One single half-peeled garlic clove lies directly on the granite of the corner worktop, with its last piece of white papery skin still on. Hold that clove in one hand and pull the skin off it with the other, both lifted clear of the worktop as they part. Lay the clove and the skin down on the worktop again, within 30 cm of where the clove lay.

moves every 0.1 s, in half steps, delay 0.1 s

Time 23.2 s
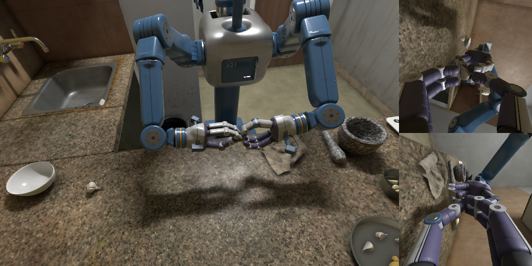C547 R521613351599514509514401501000t500494645i512505646m488505646e462559417 L525614351403521493480403483020t500519629i512482631m488482631e579557428

L496498506
hold
Lt500501501
hold
hold
L498498505501504497500t500496501i500506500m500506500
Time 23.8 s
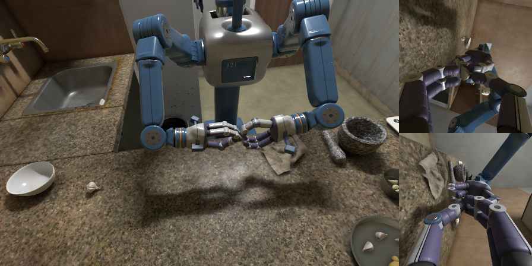C547 R521613351599514509513401501000t500494645i512505646m488505646e462559418 L524614351403521493480403483020t500519629i512482631m488482631e579557428

L500498504502506495500t500495500
hold
Lt500496500i500501500m500506500
Li500500499m500506500
Lt500501500i500502499m500501499
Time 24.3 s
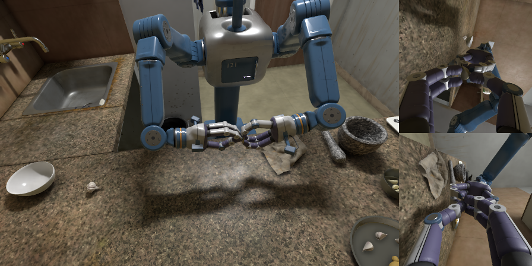C547 R521613351599514509514401501000t500494645i512505646m488505646e462559417 L525614351403523495478404483011t500515630i512486631m488488631e579557428

Lt500499498i500504498m500502497
Lt500497497i500505498m500504496
Lt500495496i500505497m500505496
Lt500497498i500503499m500503498
hold
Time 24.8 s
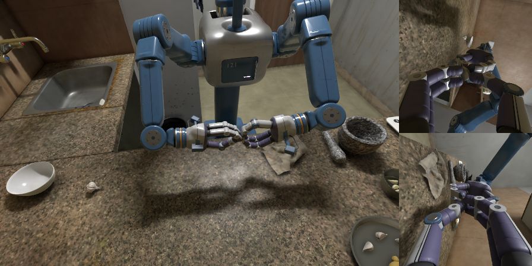C547 R521613351599514509514401501000t500494645i512506646m488505646e462559417 L525614351403523495478404483010t500515629i512488630m488489631e579557428

Rt500503499i500495498m500496498
hold
R499500503500500496500
R497500504501502493500
R495500504500502491500
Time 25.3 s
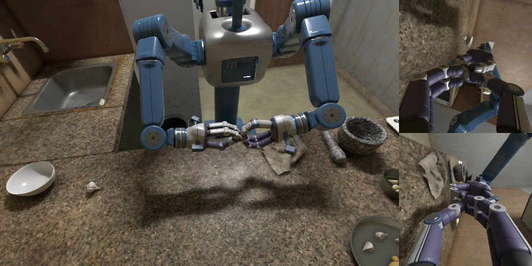C547 R521613351599513509513401501000t500494645i512506646m488505646e462560417 L525614351403523495478404483010t500515629i512488630m488489630e579557428

R495500504500502491500
R495500504501502493500 Lt500496498m500504498
R495500504502502495500 Lt500495497
R495500504500500496500 Li500503499m500505498
R495500504500500496500 Lt500494496
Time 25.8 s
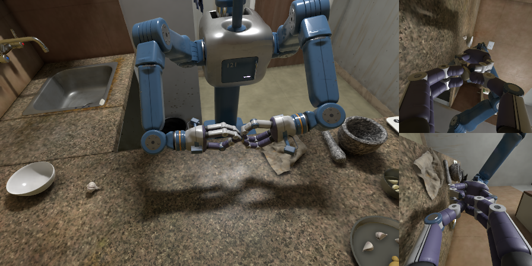C547 R520614351600506507506400500000t500494645i512506646m488506647e461561416 L524614351403524495477404483009t500515630i512488630m488489630e579557428

hold
hold
hold
R495500504499502498500
R495500503500502496500
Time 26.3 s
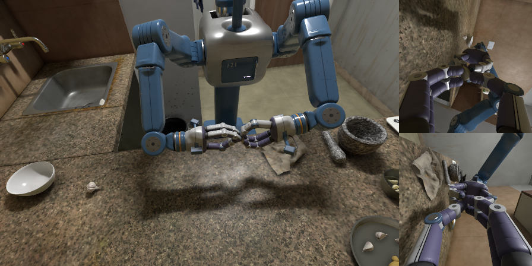C547 R520614351600504508504400500000t500494645i512506646m488506647e461562416 L524614351403524496477404483009t500515630i512488630m488489631e579557428

hold
R493500503500500496500
hold
hold
R493498503499502498500
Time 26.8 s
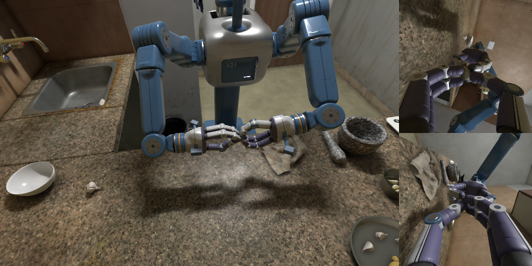C547 R520614351600501508501400499000t500494645i512506646m488507647e461563415 L524615351403524496477404483009t500515630i512489630m488489631e579557428

hold
Ri500494498m500493497 Lt500495496i500502499m500504498
Lt500497498i500502499m500503498
hold
hold
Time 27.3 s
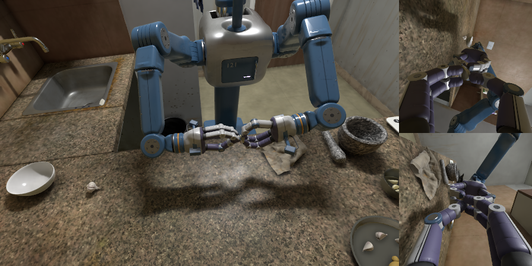C547 R519614351600500507500400500000t500494645i512505646m488505646e460563415 L525614351403523495478404483009t500514628i512488631m488488631e579557428

hold
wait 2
R497498504
R495500504
R495500503i500496498m500496498
R493498503
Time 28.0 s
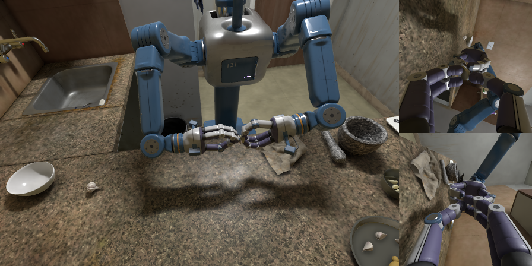C547 R519614351600500507500400500000t500494645i512504646m488505646e460563415 L525614351403523495478404483009t500514628i512488631m488488631e579557428

R493498503
R490498503
R487500502
R484500503
R481500502
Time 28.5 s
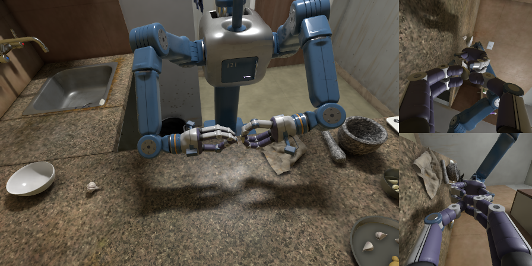C547 R517615350600500507500400500000t500494645i512505646m488505646e458564415 L525614351403523495478404483009t500514628i512488631m488488631e579557428

R477500502
R477502502
R486500502
Lt500498499i500503498m500504497
hold
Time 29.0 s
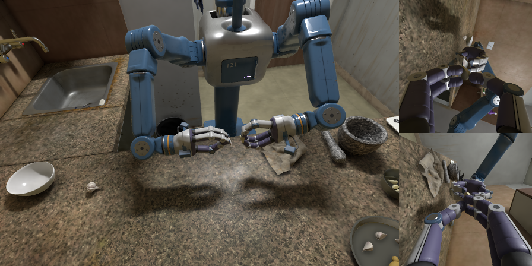C547 R512615350600500507500400500000t500494645i512505646m488505646e455565415 L525614351403523495478404483009t500514628i512488631m488488631e579557428

hold
R497498504
R498500505501500502500 L498500505497502499500
R501502511504496509500 L499506503487506495500
R504506518507492519500 L502512499474510488500
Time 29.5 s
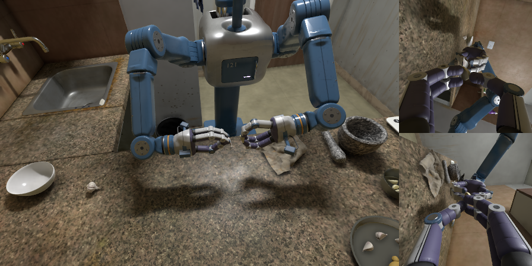C547 R512615350600500507500400500000t500494645i512505646m488505646e455565415 L525614351403524496477404484009t500515629i512488630m488489631e579557427

R503510525509490529500 L503516496463512482500
R500512531510488535500 L504522494454516478500
R492512530510488540500 L505524493448522476500
R488514530510488544500 L508528489443526474500
R481516529507488548500 L511530486440530471500t500496498m500505497
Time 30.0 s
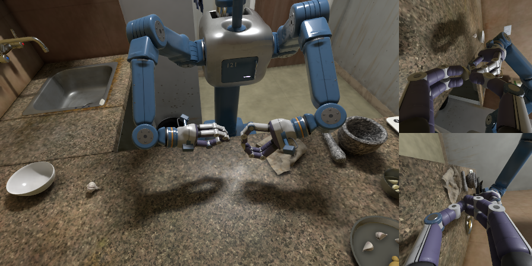C547 R512620357594529519531405492000t500494645i512505646m488505646e457560419 L526621348409541498460413528009t500515629i512488630m488489631e579559426

R473516526506490550500 L514532482437532470500i500504498
R461516521504492554500 L517532481436536469500t500495498
R454520515500494555500 L519534480436538469500
R447522510498496556500 L520534477437540470500
R442522504496496555500 L519534475441542470500
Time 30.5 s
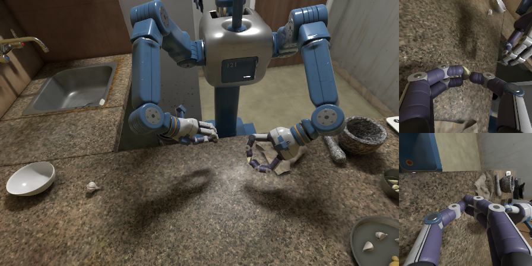C547 R502626362567569527573432493000t500494645i512505646m488505646e460552424 L531632341423563495461458582009t500515629i512488630m488489631e578562424

R437522499493498554500 L521532474446540471500
R434522492489500552500 L520532477449538473500
R436522486486500549500 L518530478455536475500
R438522481484500545500 L515528481463532478500
R443524479484500541500 L513524485469526482500
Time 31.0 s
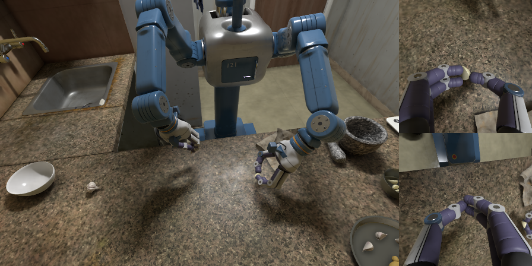C547 R484633359528594519596472498000t500494645i512505646m488505646e465548427 L537641333438577487491509599009t500515629i512488630m488489631e578567421

R448526479482500537500 L509522491477520484500t500498499i500502499m500504498
R455524480483498530500 L504518498487512491500
R464522480484498523500 L502512504494506496500
R473522484486500518500 L501510506497502499500
R481520489489500514500 L499510507
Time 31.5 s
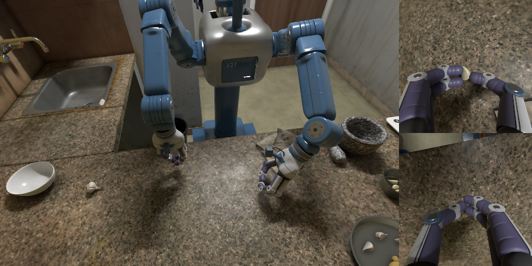C547 R471641351500600505600500500000t500494645i512505646m488505646e467548427 L540647329444581484506524597009t500515629i512488630m488489631e577570419

R490516494491500509500 L497508508
R496514497 L497508508
R498514501 L498506510
R497514504 L498506510
R498514505 L497504508
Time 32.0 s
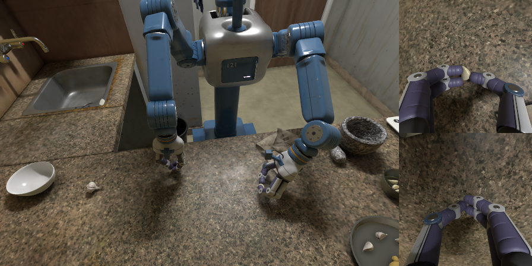C547 R469645349495600500600505500000t500494645i512505646m488505646e468549426 L540650329444581483505524597009t500515629i512488630m488489631e577571419

R499512507 L497502508
R499506507
L500498509
R500498504
hold
hold
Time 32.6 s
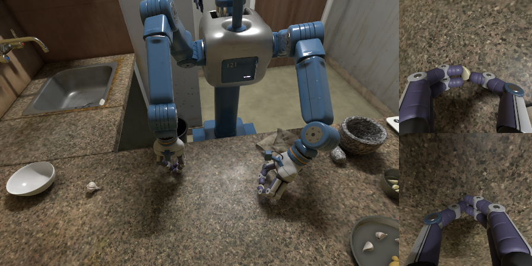C547 R469648349495600500600505500000t500494645i512505646m488505646e468549425 L540651329444581483505524597009t500515629i512488630m488489631e577572418

hold
hold
hold
L499498507
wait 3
Rt500502499i500498498m500498499 Lt500499500m500502499
Rt500501500i500499500m500499500 Lt500499500i500501500m500501500
Rt500498500i500502500m500502500 Lt500502500i500498500m500498500
Rt500495500i500504500m500504500 Lt500505500i500495500m500495500
